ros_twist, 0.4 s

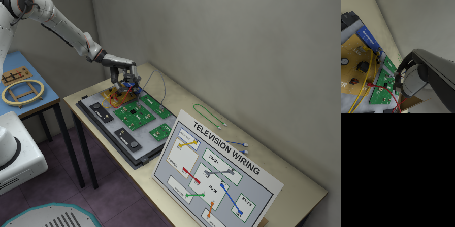R 656 112 108, -11 -63 -77, 98 -21 4, 0, tips 24 53 154, 27 77 157, 9 64 89, -15 61 79, -31 59 72. Base. Camera 105 -854 967, 47 58 -67, 78 -63 0

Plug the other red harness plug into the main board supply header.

twist: {linear: {x: -0.097, y: -0.088, z: -0.035}, angular: {x: -0.73, y: 0.18, z: 0.43}}
gripper: {position: 0.000}
thumb: {thumb_x: 0.000, thumb_y: 0.002, thumb_z: -0.001}
index: {index_x: 0.000, index_y: 0.000, index_z: 0.000}
middle: {middle_x: 0.000, middle_y: 0.000, middle_z: 0.000}
ring: {ring_x: 0.000, ring_y: 0.000, ring_z: 0.000}
little: {little_x: 0.000, little_y: 0.000, little_z: 0.000}
cmd_vel: {linear: {x: 0.000, y: 0.000}, angular: {z: 0.000}}
